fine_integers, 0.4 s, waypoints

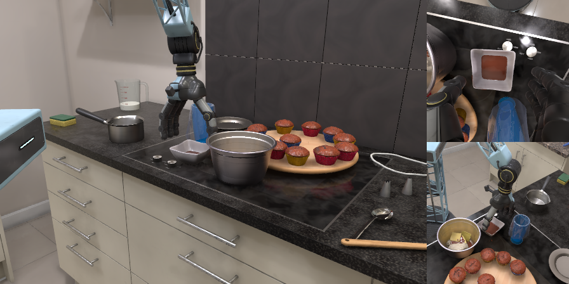R 461 603 89, 5 -10 -99, -80 59 -10, 136, tips 0 -81 176, 30 79 178, 0 78 178, -30 78 178. Camera 436 -433 406, 9 94 -32, 100 -9 1
46097,60303,8861,14155,-27936,1731,13616,0,-8124,17623,3034,7851,17836,0,7823,17835,-3034,7818,17833

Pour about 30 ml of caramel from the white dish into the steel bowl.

45530,61236,16510,14145,-27916,1757,13642,0,-8048,17639,3034,7894,17826,0,7867,17824,-3034,7862,17823
